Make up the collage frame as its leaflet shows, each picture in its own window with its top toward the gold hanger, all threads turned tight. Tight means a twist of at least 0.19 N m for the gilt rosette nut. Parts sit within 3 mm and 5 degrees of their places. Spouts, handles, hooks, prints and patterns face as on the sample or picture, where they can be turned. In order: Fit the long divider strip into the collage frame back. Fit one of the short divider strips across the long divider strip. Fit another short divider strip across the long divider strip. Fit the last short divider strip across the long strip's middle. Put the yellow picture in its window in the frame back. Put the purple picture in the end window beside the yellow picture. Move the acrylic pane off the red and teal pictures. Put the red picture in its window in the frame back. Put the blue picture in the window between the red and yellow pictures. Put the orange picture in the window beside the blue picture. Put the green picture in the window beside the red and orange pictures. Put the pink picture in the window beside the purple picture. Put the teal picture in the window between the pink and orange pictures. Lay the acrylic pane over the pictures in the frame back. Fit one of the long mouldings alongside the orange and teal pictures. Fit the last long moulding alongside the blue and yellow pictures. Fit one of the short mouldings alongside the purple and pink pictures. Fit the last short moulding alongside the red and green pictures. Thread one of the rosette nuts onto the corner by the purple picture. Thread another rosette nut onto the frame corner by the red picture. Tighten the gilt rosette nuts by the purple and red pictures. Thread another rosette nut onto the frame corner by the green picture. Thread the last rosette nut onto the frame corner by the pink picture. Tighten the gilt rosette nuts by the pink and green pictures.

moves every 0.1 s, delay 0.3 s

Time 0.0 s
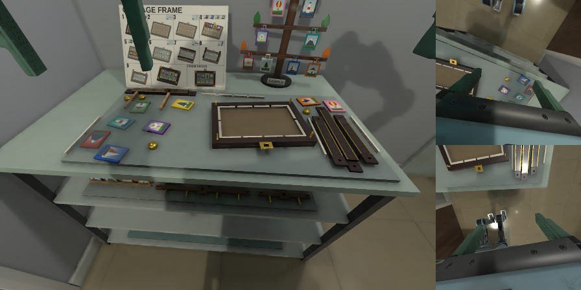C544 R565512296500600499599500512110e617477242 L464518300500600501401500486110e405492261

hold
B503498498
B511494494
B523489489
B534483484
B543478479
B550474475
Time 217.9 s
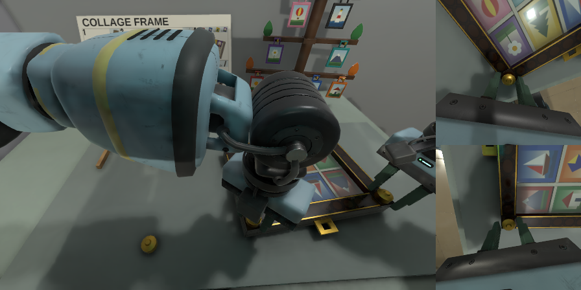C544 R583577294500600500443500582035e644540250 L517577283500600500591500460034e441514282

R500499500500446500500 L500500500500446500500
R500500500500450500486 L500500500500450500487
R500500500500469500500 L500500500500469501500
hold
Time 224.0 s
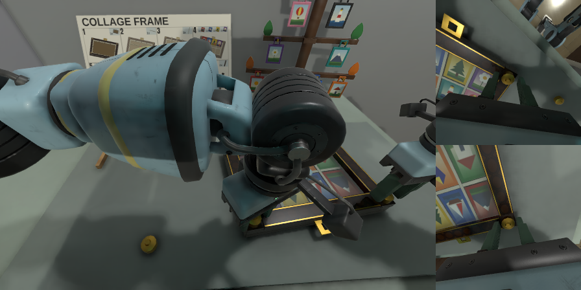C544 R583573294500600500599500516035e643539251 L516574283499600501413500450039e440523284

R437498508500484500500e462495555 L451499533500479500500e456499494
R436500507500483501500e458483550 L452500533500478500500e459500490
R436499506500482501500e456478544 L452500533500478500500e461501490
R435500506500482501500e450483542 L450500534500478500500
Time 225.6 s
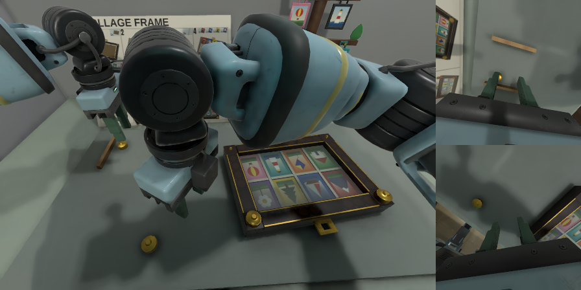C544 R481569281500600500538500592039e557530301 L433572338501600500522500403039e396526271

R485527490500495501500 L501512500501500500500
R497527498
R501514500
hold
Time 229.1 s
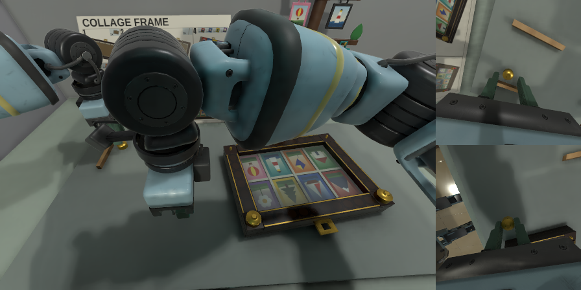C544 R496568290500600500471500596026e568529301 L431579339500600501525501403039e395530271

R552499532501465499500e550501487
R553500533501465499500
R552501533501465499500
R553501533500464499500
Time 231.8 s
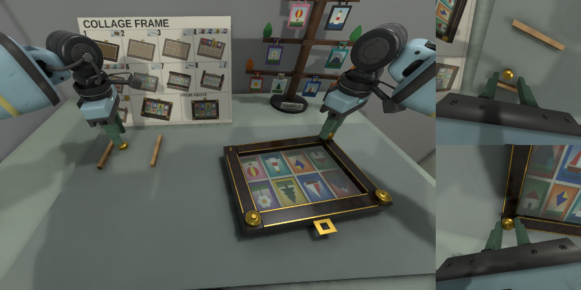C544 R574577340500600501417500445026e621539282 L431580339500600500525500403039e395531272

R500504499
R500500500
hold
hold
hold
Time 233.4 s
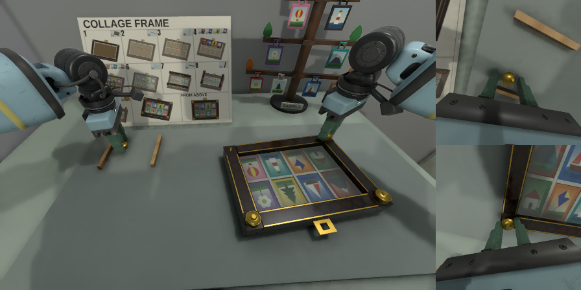C544 R574578340500600501417500445026e622540281 L430589339500600500525500403039e394535271

L500501500500500500482
L500500500
hold
L500500500500500500492
hold
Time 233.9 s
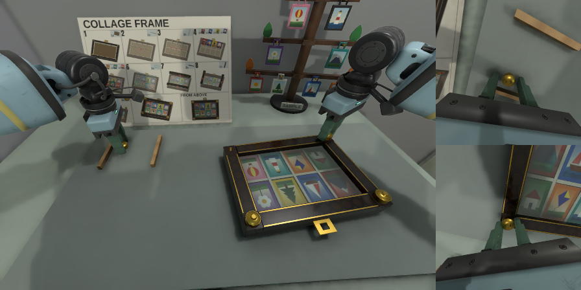C544 R574578340500600501417500445026e622540281 L430589339500600500525500403027e394535271

hold
L500486500500500500504
L501470499
L504459499500496500500
L508458499500490500500
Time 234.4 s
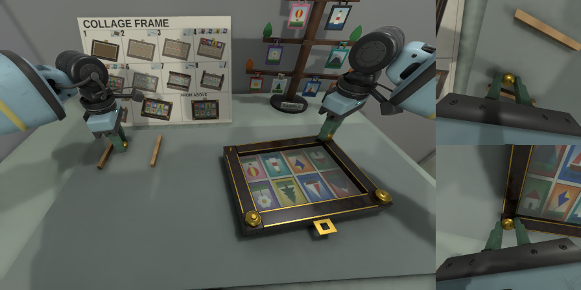C544 R574578340500600501417500445026e622540281 L430585339500600501525501403026e394534271

L517469498500480500500
L526484495500470500500
L532494494499463500500
L534498495500459500500e516493508
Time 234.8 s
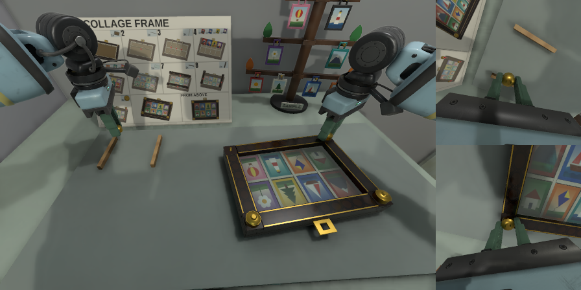C544 R574578340500600501417500445026e622540281 L434571339500600501541501409026e397527272

L535500495500458500500e517493508
L535500494500457500500
L536500494500457500500
L536499495500457500500
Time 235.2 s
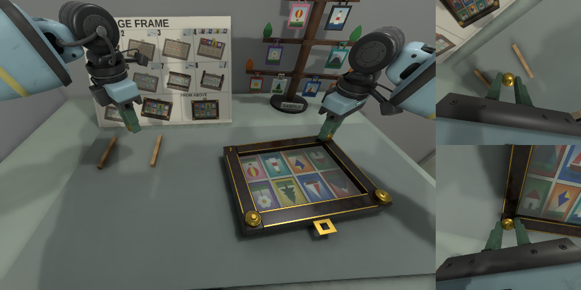C544 R574578340500600501417500445026e622540281 L451569336500600500588500453026e404524275

L535500495500457500500
L535500495500457500500
L534500495500458500500
L535500494500458500500
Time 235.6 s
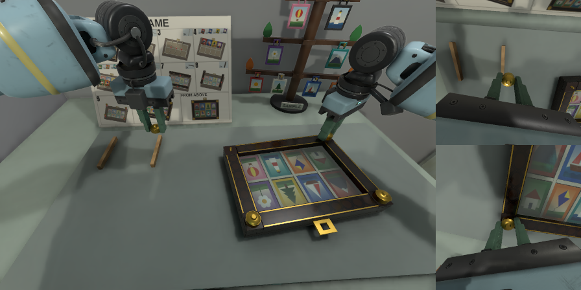C544 R574578340500600501417500445026e622540281 L466569334500600500599500516026e412522279

L535500494500457500500
L535500495500457500500e526493504
L535500495500457500500e527493504
L535500494500457500500e528494502
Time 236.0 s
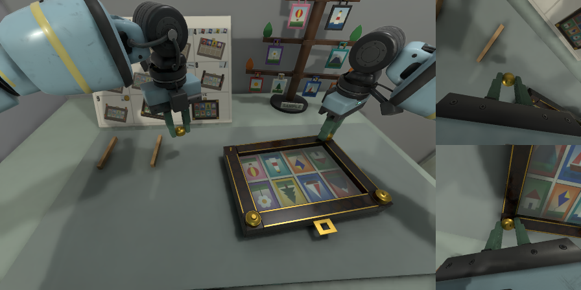C544 R574578340500600501417500445026e622540281 L482569332500600500570500571026e423521282

L535501494500457500500
L535499495500458500500
L535500495500459500500
L531505495500463500500
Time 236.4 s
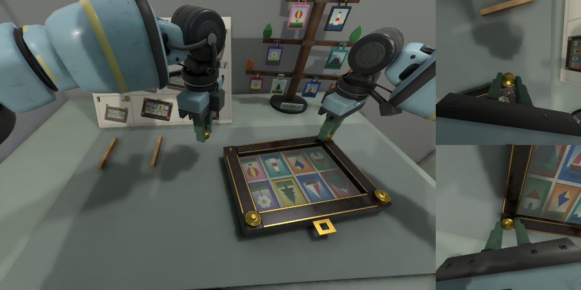C544 R574578340500600501417500445025e622540281 L495570331500600500522500598026e435518283

L521514497501475500500
L508521499501489500500
L501516500500496499500
L500506499
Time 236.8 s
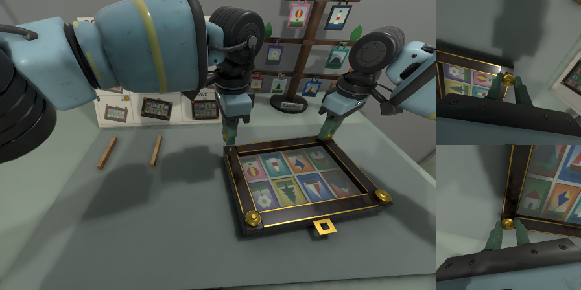C544 R574578340500600501417500445025e621540281 L508572329500600500471500596026e446518283

hold
hold
hold
hold
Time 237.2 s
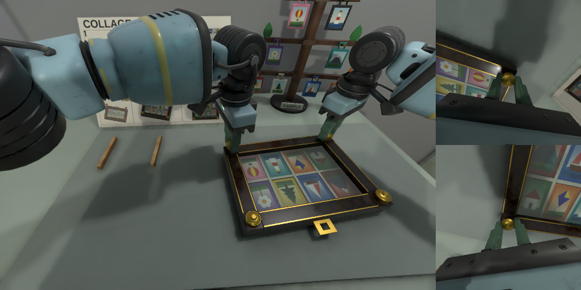C544 R574578340500600501417500445025e622540281 L508576329500600500468500595026e446521284

hold
L500501500
L499502500
L498504499
L499505499
L500505500
L500505500
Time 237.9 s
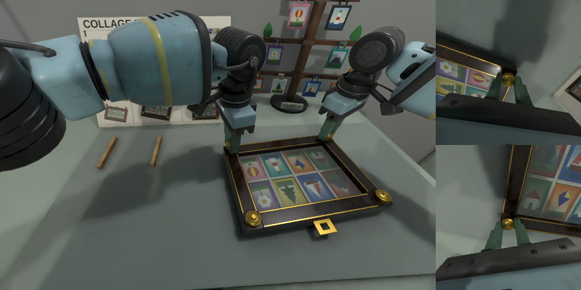C544 R574578340500600501417500445025e622540281 L508577329500600500468500595026e445521284

L500504500
hold
R500500500 L500500500
hold
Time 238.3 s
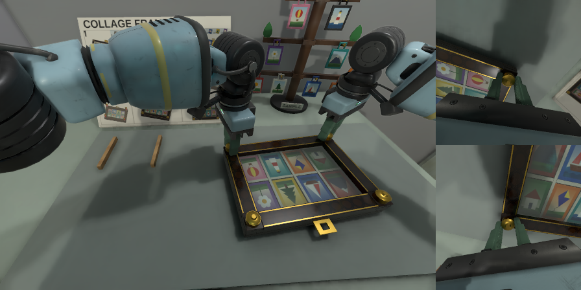C544 R574578340500600501417500445025e622540281 L508579329500600500468500595026e445522284

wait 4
R500500500500524500500 L500500500500523500500
R500501500500547501500 L500501500500547500500
R500501500500555501500e501500499 L500501500500556500500
R499501500500557501500 L500501500500556500500
R499501499500557501500 L500501500500556500500
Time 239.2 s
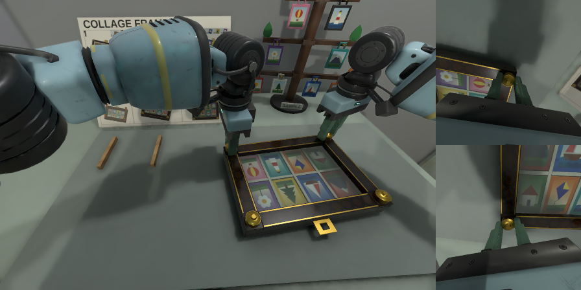C544 R575578341500600501401500486025e621540282 L508579329500600500512500599026e445523284

R498501500500557502500e501500499 L500501500500557500500
R498501500500557502500 L500501500500558499500
R497501500501556502500 L501501500500557499500
R497501500501556501500 L501501500500556500500
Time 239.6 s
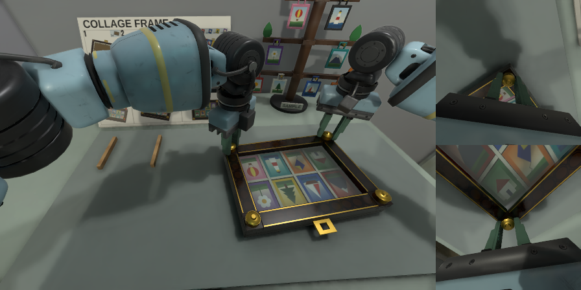C544 R575578340500600500425500566025e621540282 L508579329500600500582500557026e445525285

R496501501501557502500e500499500 L501501500500557499500
R496501501501557502500e500498500 L501501500500557499500
R496501502501557502500 L501501500500558499500
R496501502501557502500 L501501500500558499500
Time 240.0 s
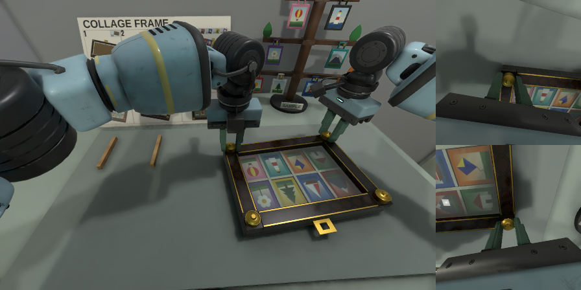C544 R575578340501600500489500599025e622540282 L508579329500600500599500487026e445527285

R496501503501557501500 L501501500500557499500
R497501503501557501500e500499500 L501500500500557499500
R497501503502557501500 L501500500500557499500
R498501503502556501500 L501500500500557499500
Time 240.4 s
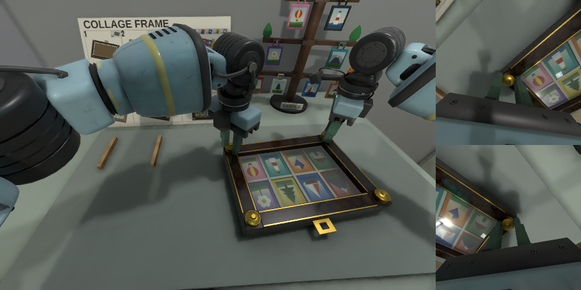C544 R575578340500600499567500574025e621541282 L508579329500600500555501417026e445528286

R498501504502557501500e500500500 L501500500500558499500
R498501504502558501500e500499500 L501500500500557499500
R499501504502557501500 L501501500500557499500
R500501502501557501500 L501500500500558500500
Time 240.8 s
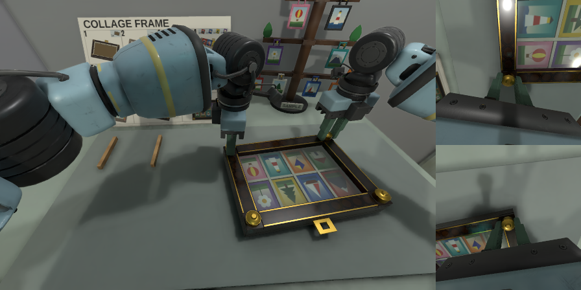C544 R575578340500600500600500498025e621541282 L508579329500600501473501404026e445529286

R500501502501557501500e501500499 L501500500500557500500e500498499
R500501502501557501500 L501500500500556500500
R501501502501557501500 L501500500500556500500
R501501501501557501500e502500498 L501500500500558500500
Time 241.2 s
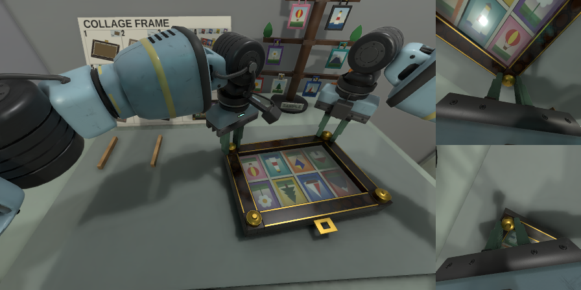C544 R574578340500600500556500417025e621541282 L508579329500600501406500466026e445530286

R501501501501557501500 L501500500500558500500
R501501500501557501500 L501500500500557499500
R501501500501553500510 L501501500500553500510
R501501499500534500500 L501500500500534500509
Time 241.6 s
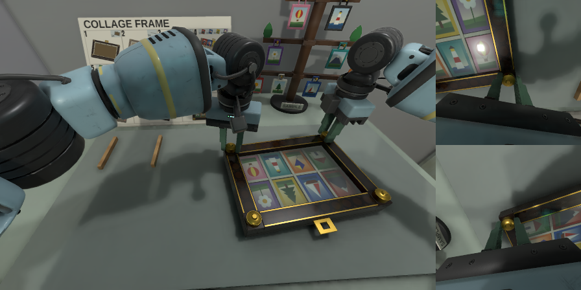C544 R574578340499600500485500401025e621541282 L508579329500600500408500539026e445530286

R500500500500512500500 L500500500
L499500500
R500499500501496500500 L499500500500496500500
R500500500500476500500 L500500500500476500500
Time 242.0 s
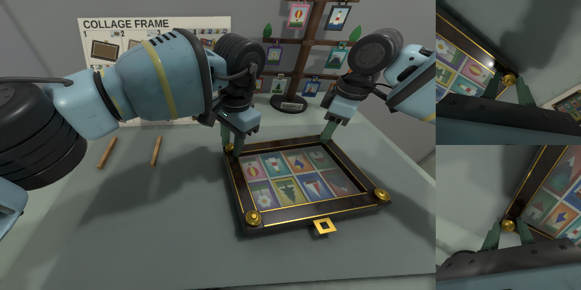C544 R574578340500600500438500421035e621542282 L508579329500600500439500579035e445531286

R500500500500455499500e501498499 L500500500500454500500
R500500500500445499500 L500500500500445500500
R500499500500442499500 L500500500500443500500
R500500500500442499500e501499499 L500500500500442500500
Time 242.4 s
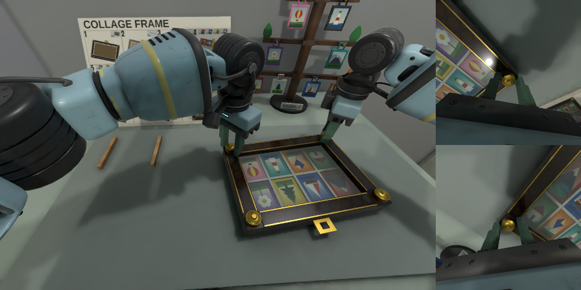C544 R574578340500600501469501405035e621542282 L508579329500600500416500554035e445531286

R500500500500443499500 L500500500500442500500
R500500500500443499500 L500499500500443500500
R500500500500443499500e500498500 L500499500500443500500
R500500500500443499500 L500500500500443500500
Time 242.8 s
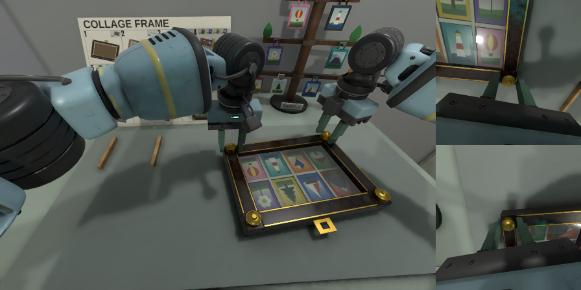C544 R574578340500600501552501414035e621541282 L508579329500600500404500471035e445530286

R500500500500442499500 L500500500500442500500
R500500500500442499500 L500500500500442500500
R500500500499442499500e500497500 L500500500500442500500e499494499
R500500500499443499500 L500500500500443500500
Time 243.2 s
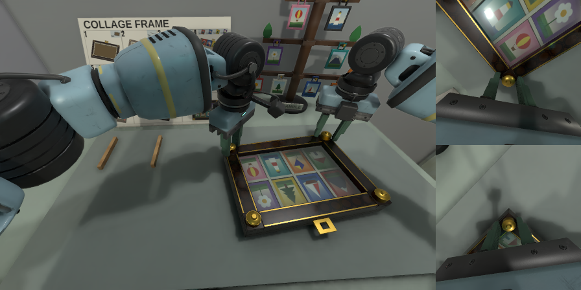C544 R574578340500600501598501483035e621542282 L508579329500600500459500409035e445530286

R500499500500443499500 L500499500500443500500
R500499500500443499500 L500500500500443500500
R500500500500443499500 L500500500500443500500
R500500500500442499500e502497498 L500500500500443500500
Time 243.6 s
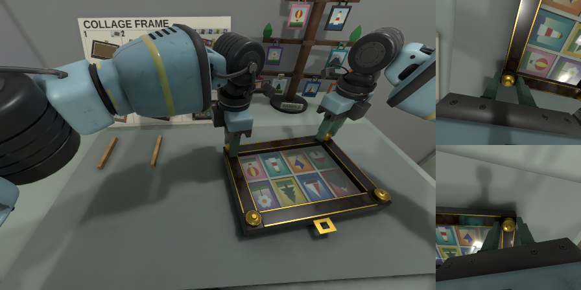C544 R574578340500600501570500572035e621541282 L508579329500600500552500415035e445528285

R500500500500443499500 L500499500500443500500
R500499500500443500500 L500499500500443500500
R500500500500443499500 L500500500500443500500
R501500500500443499500 L500500500500443500500
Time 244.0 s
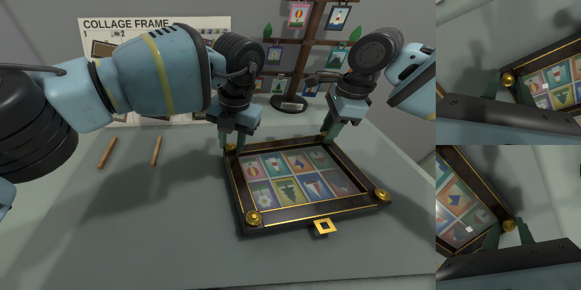C544 R574578340500600501502499600035e621540282 L508579329500600500596500473035e445527285

R500499500500442499500e501498499 L500500500500442500500
R500499500500443499500 L500500500500442500500
R500500500500442499500 L500500500499442500500
R500501500500442499500e501499499 L500499500499442500500e502493498
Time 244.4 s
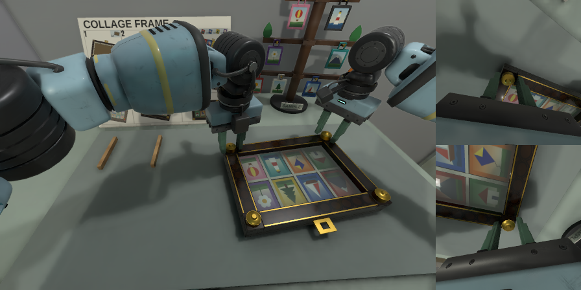C544 R574578340500600501426499567035e621541282 L508579329500600501583499555035e445525285

R500500501500443500500 L500499500500443500500
R500499500500443500500 L500499500500443500500
R500500500500446499486 L499500500500446500486
R500500500500466499500 L500500500500466500500e502492499
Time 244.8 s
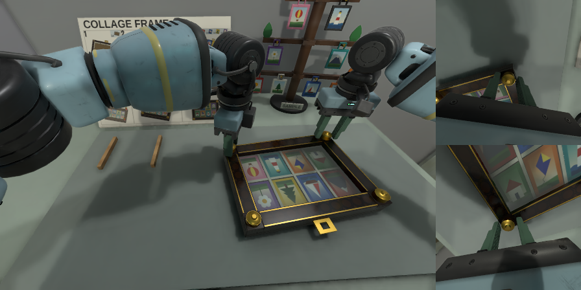C544 R574578341499600501403500477035e621540282 L508579329500600500502500600035e445523285

R500500500500488500500 L500500500500488500500
hold
L500500500500500500492
R500500500500501500493
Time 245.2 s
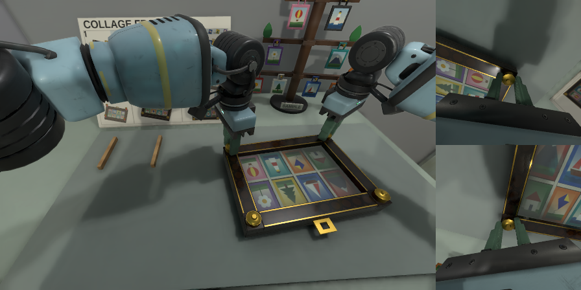C544 R574577340500600501420500439026e621541282 L508578329500600501461499592026e445520284

R500500500500500500504
R500500500500500500500e501497499
Re501497499
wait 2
R500500500500524500500 L500500500500524500500
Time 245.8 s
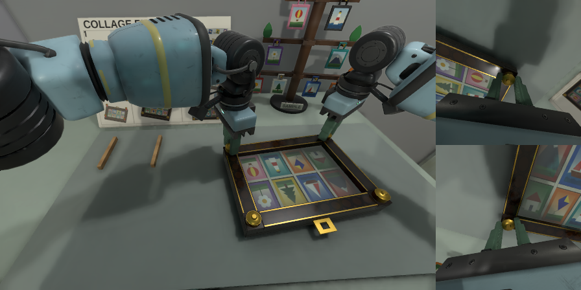C544 R574577340500600501420500440026e622540281 L508578329500600501461499592026e445520284

R500500500500548501500 L500500500500548500500
R499500500500556501500e501499499 L500500500500557500500
R499500500500557501500 L500500500500557500500
R499500500500557501500 L500500500500557500500
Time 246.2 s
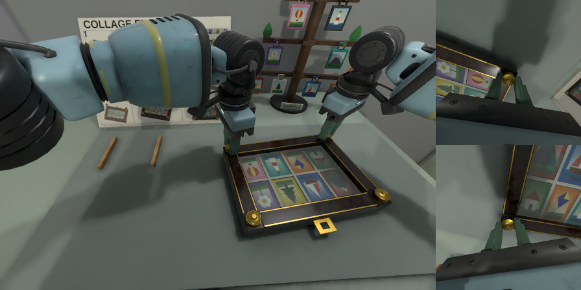C544 R574577340500600501408500461026e621541282 L508578329500600501485499599026e445522284

R499500500500558502500 L500500500500558500500
R499500500500557502500e501499499 L500500500500557500500
R499500500501557502500 L501500500500557500500
R499500500501557502500 L501500500500557500500
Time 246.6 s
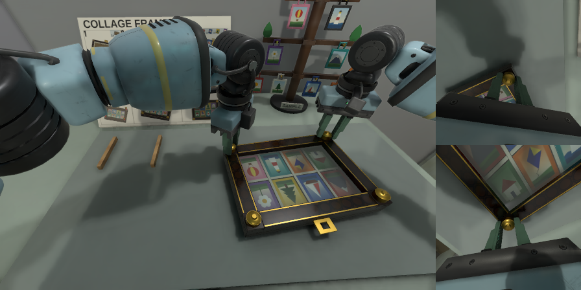C544 R574577340501600501415500553026e621541282 L508578329500600500573500569026e445524285

R499500500500557502500e501500499 L501500500500558500500
R499500500500557502500 L501500500500558500500
R499500500501557501500 L501500500500557499500
R499500500501558501500e500500500 L501500500500558499500
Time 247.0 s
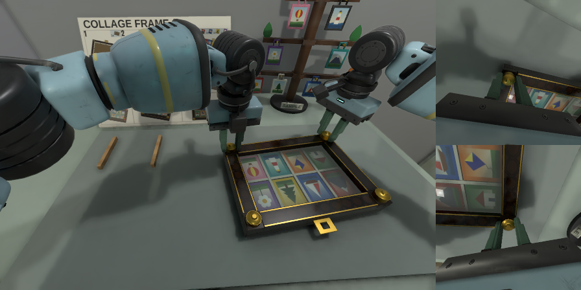C544 R575577340500600501475499597026e621540282 L508578329500600500600500501026e445526285

R499500500501558501500 L501500500500558499500
R499500500501557501500 L501500500500557499500
R499500500500557501500e501499499 L501500500500557499500
R499500500500557502500 L501500500500557499500
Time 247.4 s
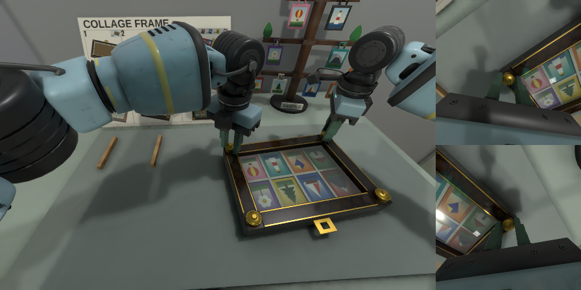C544 R574578340500600501565499576025e621541282 L507579329500600500557500418026e445528285

R499500500501558502500 L502500500500558499500
R499500500500557501500 L502500500500558499500
R499500500500557501500e500499500 L501500500500558499500e500499500
R499500500500558502500 L501500499500558499500
